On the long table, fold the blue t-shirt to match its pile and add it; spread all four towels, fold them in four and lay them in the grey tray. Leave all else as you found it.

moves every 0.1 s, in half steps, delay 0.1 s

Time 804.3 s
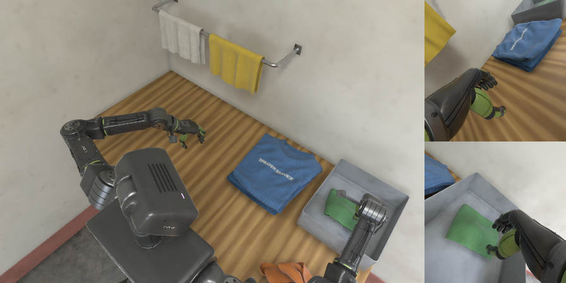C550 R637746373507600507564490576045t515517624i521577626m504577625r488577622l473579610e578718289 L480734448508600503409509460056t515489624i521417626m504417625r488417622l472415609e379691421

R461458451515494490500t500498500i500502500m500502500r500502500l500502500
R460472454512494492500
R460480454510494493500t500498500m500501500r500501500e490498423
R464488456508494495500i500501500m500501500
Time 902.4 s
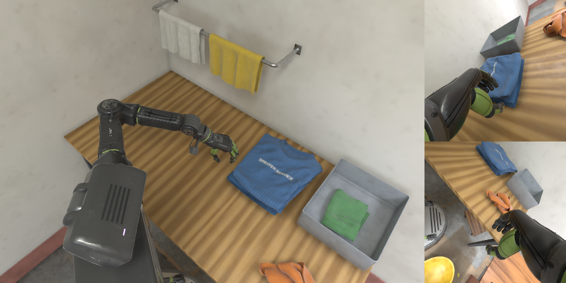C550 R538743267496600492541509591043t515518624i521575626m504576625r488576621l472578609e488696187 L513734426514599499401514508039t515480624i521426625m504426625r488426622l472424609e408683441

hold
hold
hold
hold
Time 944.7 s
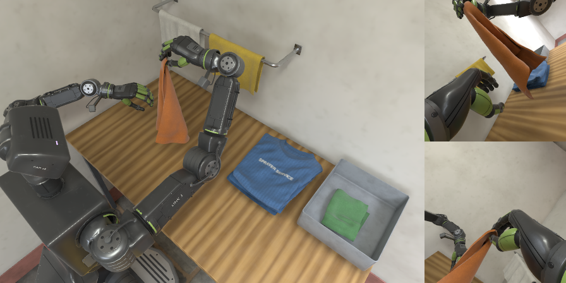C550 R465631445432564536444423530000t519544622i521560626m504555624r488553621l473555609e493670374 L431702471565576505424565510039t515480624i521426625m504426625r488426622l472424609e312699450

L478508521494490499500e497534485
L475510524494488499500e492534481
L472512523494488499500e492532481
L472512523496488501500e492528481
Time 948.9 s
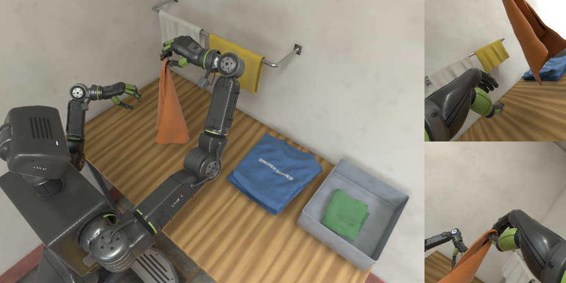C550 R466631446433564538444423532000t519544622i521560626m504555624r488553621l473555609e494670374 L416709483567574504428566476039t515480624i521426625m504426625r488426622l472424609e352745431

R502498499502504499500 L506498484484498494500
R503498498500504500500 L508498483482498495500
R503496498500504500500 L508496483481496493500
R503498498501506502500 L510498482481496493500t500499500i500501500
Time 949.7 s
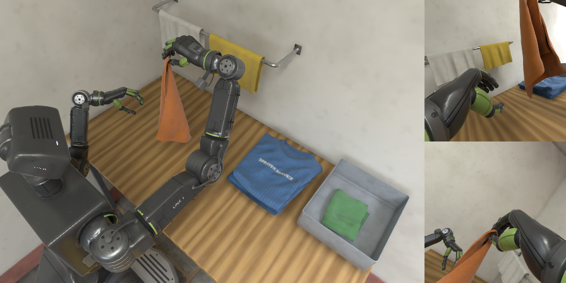C550 R468631448437564543447423536000t519544622i521560626m504555624r488553621l473555609e495672372 L421709475575565486438562451038t515480624i521427625m504426625r488426622l472424609e357750424

R504498499500506500500 L511498476475496490500t500494500i500503500m500502500
R504496499500506500500 L511498476475496490500t499500500i500500501m500501500
R504498499502506499500 L511498476475494490500i500499500e501510476
R504498499502508499500 L512498475473494489500t500503500i500499500r500501500e482510476
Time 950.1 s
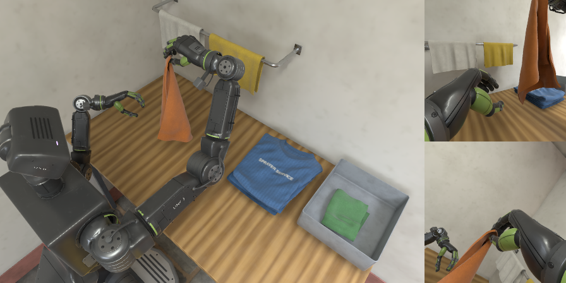C550 R469631448439564546448424539000t519544622i521560626m504556624r488553621l473555609e496672372 L423709471580556478444556440034t515477624i521428626m504427625r488426622l472424609e359752419

R504498499500508500500 L512498475472496490500e476510478
R504498499501506502500 L511500476472496490500e485508477
R506498501501506502500 L511500476472496490500e492510474
R506498501500508500500 L512500475473494489500m500501500l500501500e490510473
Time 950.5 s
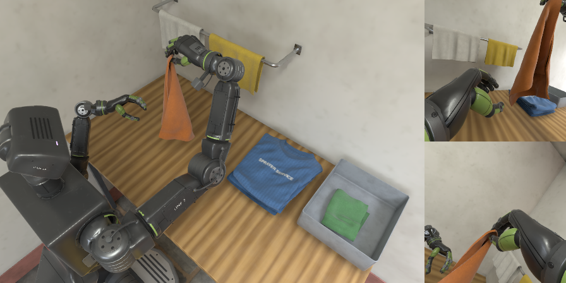C550 R470631450441564549451423541000t519544622i521560626m504556624r488553621l473555609e497674371 L426709465585543470451545425037t515479624i521427625m504427625r488427622l472424609e355754414

R504496499500508500500 L512498475475494490500e482508476
R503496498500506500500 L511498476475496490500e477504479
R503498501500506500500 L511500476475496490500e475502480
R504498502500506500500 L509500477476496492500t500498500i500502500r500501500e475502480
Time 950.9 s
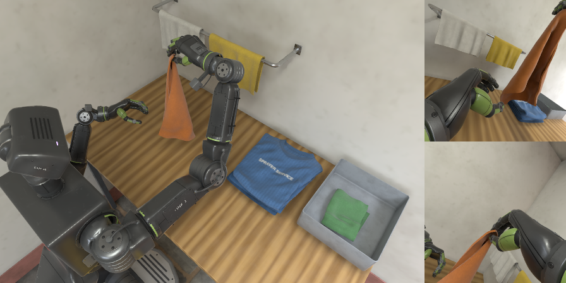C550 R471631450444564552453423544000t519544622i521560626m504556624r488553621l473555609e498674370 L429708460589530466457533416036t515479624i521427625m504428625r488427622l472425609e350756408

R503498501500506500500 L510500479477496491500t500494499i500504499m500501499e477502484
R503498501 L510500479477496491500t500499500i500501500m500500501e485504481
R503498501502504499500 L508500480480496492500i500499500m500500501e494504480
R502496499502506499500 L508498480481496493500m500500501e489502483
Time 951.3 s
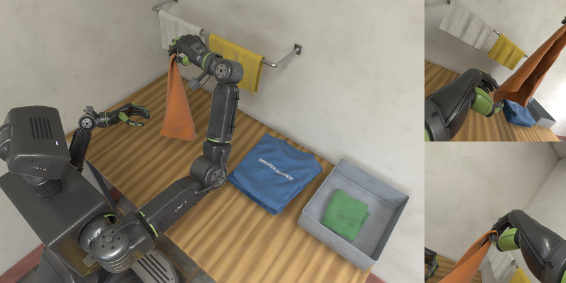C550 R472631451446564554454424546000t519544622i521560626m504556624r488553621l473555609e498674370 L431708456592518465462521410033t515476624i521429625m504428626r488428622l472425609e347756404

R503498498500506500500 L508498480481496493500e481498489
R503498498500504500500 L507500481484498494500e482498490
R503498501501504502500 L506500484484498494500e490500488
R503498501501504502500 L507498486484498494500e497502488
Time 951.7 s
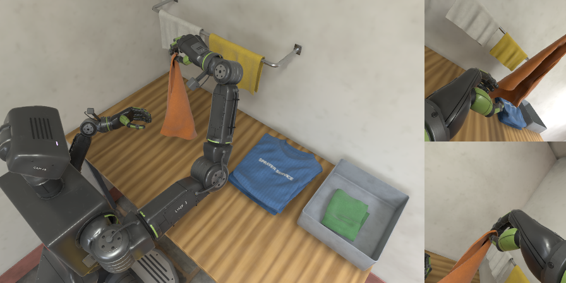C550 R473631452448564556456423547000t519544622i521560626m504556624r488553621l473555609e499675369 L433708453593509465464510407034t515477624i521428625m504428626r488428622l472425609e343756401

R502498499500504500500 L507498486485496495500e498502487
R502498499 L506500484485496495500l500501500e497502488
R502498499500504500500 L505498485487498494500e497502488
L504498488490498495500e499502491
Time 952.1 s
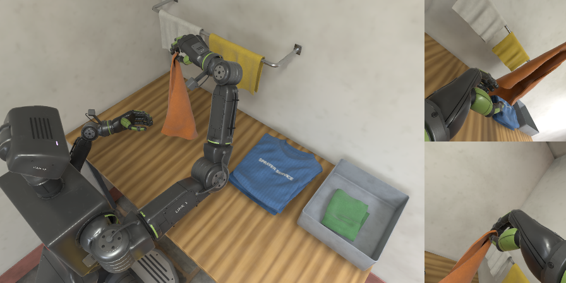C550 R473631453449564557457423548000t518544622i521560626m504556624r488553621l473555609e499675369 L434708450594503467467502406034t515477624i521428625m504428626r488428622l472426609e342757398

Le499500496
hold
hold
hold
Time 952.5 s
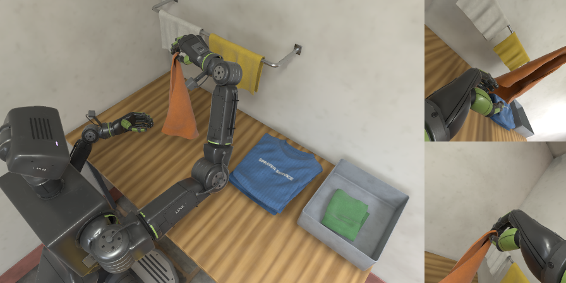C550 R474631453450564558458423549000t518544622i521560626m504556624r488553621l473555609e499675369 L435708450595500468468500405034t515478624i521428625m504428626r488428622l472426609e342757397

hold
hold
hold
R498496497
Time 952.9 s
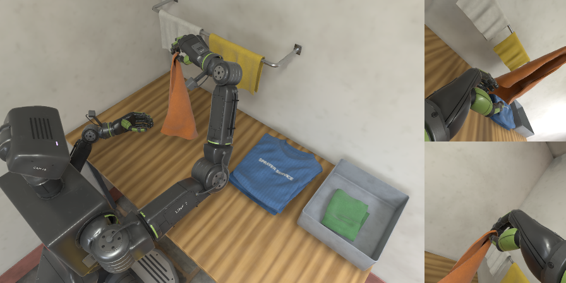C550 R474631453450564558458423549000t518544622i521560626m504556624r488553621l473555609e499675369 L435708450595500468468500405034t515478624i521428625m504428626r488428622l472426609e342757397

hold
hold
hold
hold
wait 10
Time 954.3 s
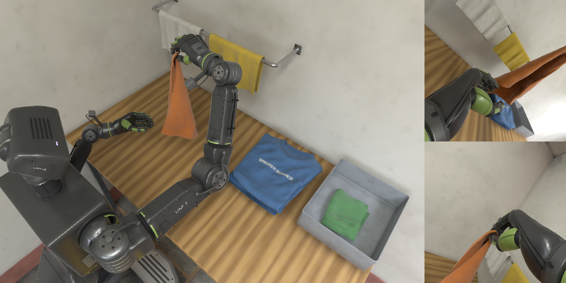C550 R473631453450564558458423549000t518544622i521560626m504556624r488553621l473555609e499675369 L435708450595500468468500405034t515478624i521428625m504428626r488428622l472426609e342757397

hold
hold
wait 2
L505500492
L510500486499498498500e500500493
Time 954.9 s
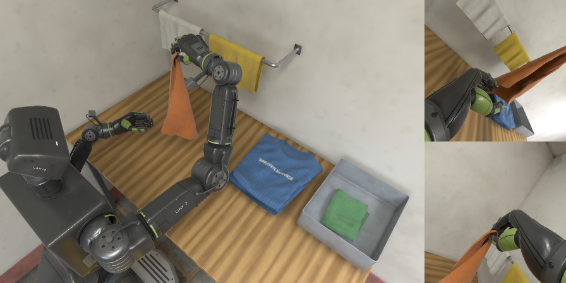C550 R473631453450564558458423549000t518544622i521560626m504556624r488553621l473555609e499675369 L435708450595500468468500405034t515478624i521428625m504428626r488428622l472426609e342757397

L514500481498496497500e500502488
L516500480499496496500t500501500l500499500e503502486
L517500479499496496500e510504482
L520500480501494497500e511504481
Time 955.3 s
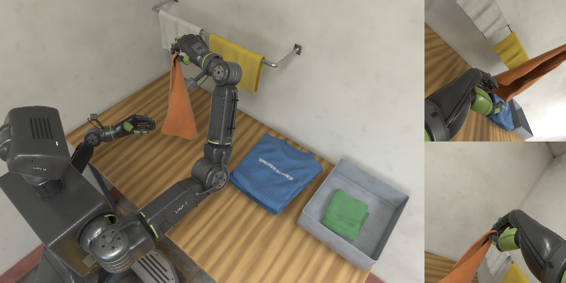C550 R473631453450564558458423549000t518544622i521560626m504556624r488553621l473555609e499675369 L439708446595497470470500405035t515478624i521428625m504428626r488428622l472426609e343757394

L522500479501494497500e511502483
L522498479498496497500e508502490
L525498479e507502500
L528498484e509502511
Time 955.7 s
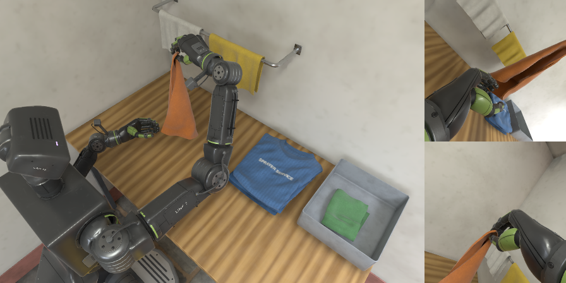C550 R473631453450564558458423549000t518544622i521560626m504556624r488553621l473555609e499675369 L444708442596495473473499404035t515478624i521428625m504428626r488428622l472425609e345758391

L527498490e509500518
R499498498 L526498492e510500520
L526496495e515500519
L524496496e517500515
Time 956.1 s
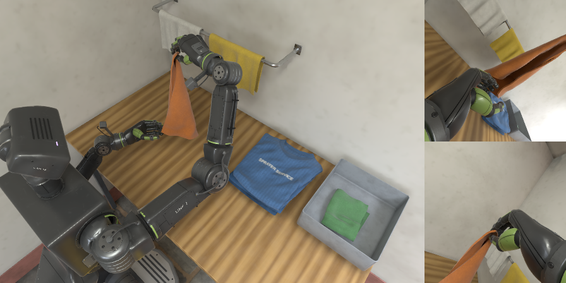C550 R474631453450564558458423549000t518544622i521560626m504556624r488553621l473555609e499675369 L449708440596495473473499404035t515478624i521428625m504428626r488428622l472425609e347758395

L519496497e516500513
L517496496e513500513
L509498496
L502498499
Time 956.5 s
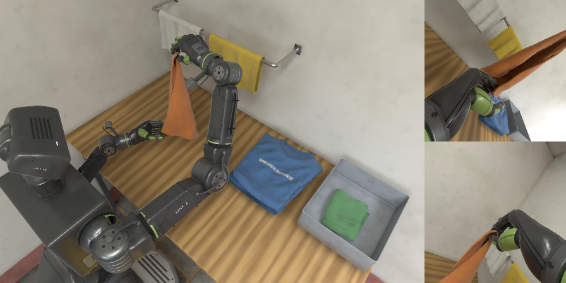C550 R474631453450564558458423549000t518544622i521560626m504556624r488553621l473555609e499675369 L454708440596495473473499404035t515478624i521428625m504428626r488428622l472425609e350758397

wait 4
Lt500498500i500501500m500502499r500502500l500503500
Lt501492499i500504499m500503499
Lt500497500i500501500m500502500r500502500
Lt501491498i500505499m500503499
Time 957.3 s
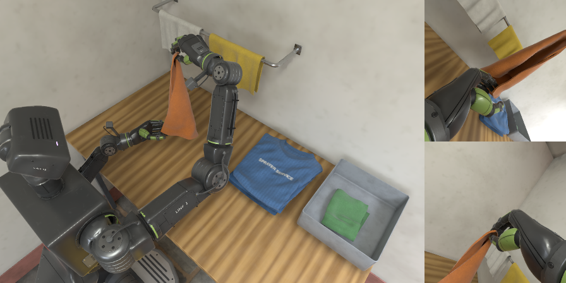C550 R474631453450564558458423549000t518544622i521560626m504556624r488553621l473555609e499675369 L454708440596495473473499404029t516474624i521430625m504430625r488429622l472428609e350758397

Lt500499500i500500501m500501500
Lt499503501m500499500
Lt499504501m500499500r500503500l500503500
Lt500495499i500504499m500502500
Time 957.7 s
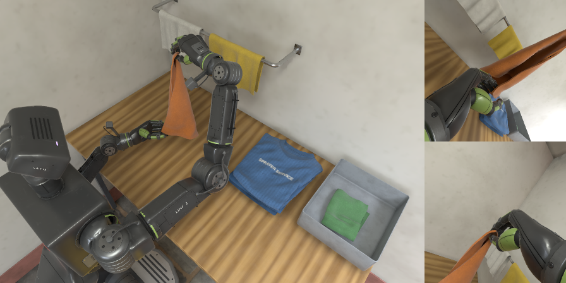C550 R474631453450564558458423549000t518544622i521560626m504556624r488553621l473555609e499675369 L454708440596495473473499404027t515473624i521431626m504431625r488430622l472428609e350758397

Lt500497500i500503499m500501500
Lt501491498i500506498m500502499
Lt500504501i500499500m500499500
Lt500497499i500502500m500501500
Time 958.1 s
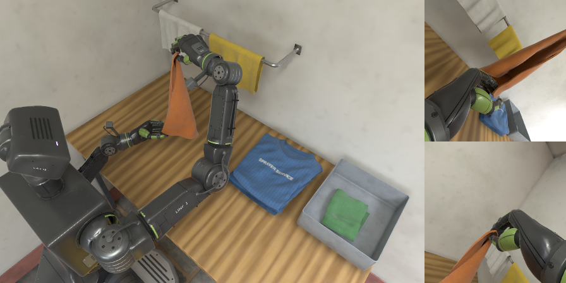C550 R474631453450564558458423549000t518544622i521560626m504556624r488553621l473555609e499675369 L454708440596495473473499404021t516470623i521435624m504432624r488433622l472431609e350758397

Lt499502501i500501501m500503501r500503500l500503500
hold
Li500499500m500499500
Lt501492498i500503499m500501499
Lt500498500i500501500m500501500
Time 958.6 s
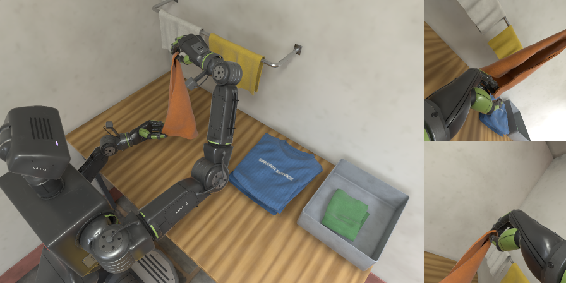C550 R474631453450564558458423549000t518544622i521560626m504556624r488553621l473555609e499675369 L454708440596495473473499404020t515470624i521436625m504434625r488436622l472434609e350758397

Lt501492498i500505499m500504499
Lt501488496i500507498m500505499
Lt499504501i500498500m500499500
Lt499503501i500498501m500499501r500505500l500505500
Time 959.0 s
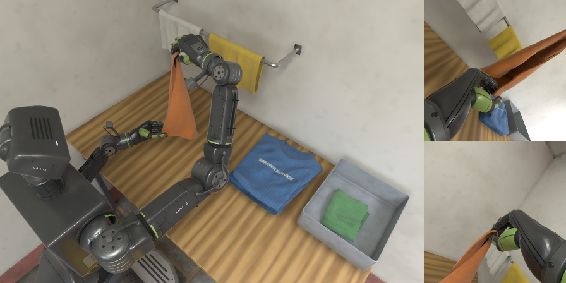C550 R474631453450564558458423549000t518544622i521560626m504556624r488553621l473555609e499675369 L454708440596495473473499404005t516460621i521441624m504438624r488436622l472434609e350758397

Lt500497499i500502500m500501500r500506500l500506500
Lt502485495i500508498m500504499
Lm500504499
Lt499506502i500497501m500499501r500501500
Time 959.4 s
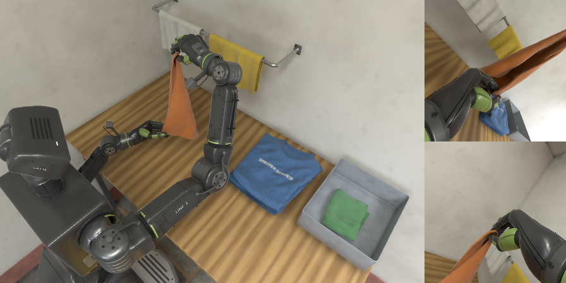C550 R474631453450564558458423549000t518544622i521560626m504556624r488553621l473555609e499675369 L454708440596495473473499404003t516459621i521442624m504439624r488441622l472439609e350758397

Lt500499500i499502500m500500501r500501500l500501500
Lt501492497i499506498m500502499
Lt501490497r500501500l500502500
Lt501489496i500507498m500504499r500502500
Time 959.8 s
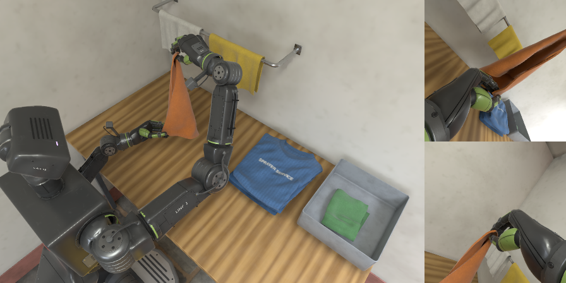C550 R474631453450564558458423549000t518544622i521560626m504556624r488553621l473555609e499675369 L454708440596495473473499404003t516459622i521442624m504440624r488442622l472440609e350758397

Lt501489496
Lt501489496
Lt501488495i500508497m500503499l500501500
Li499509497r500501500
